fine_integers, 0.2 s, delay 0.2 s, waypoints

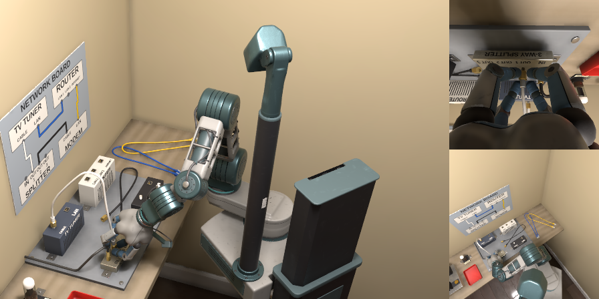R 184 453 66, 44 38 -81, -3 91 41, 21, tips 0 -21 158, 20 0 157, 0 19 157, -19 0 157. Base. Camera -909 912 1312, 64 -47 -61, -55 -83 7
18417,45327,6556,886,26235,5703,2114,0,-2081,15757,1998,0,15695,0,1933,15707,-1896,0,15682,0,0,0

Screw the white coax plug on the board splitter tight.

18641,45086,6646,-10600,25772,8220,2836,0,-2415,15670,2286,0,15701,0,2338,15738,-2308,0,15691,4,6,1
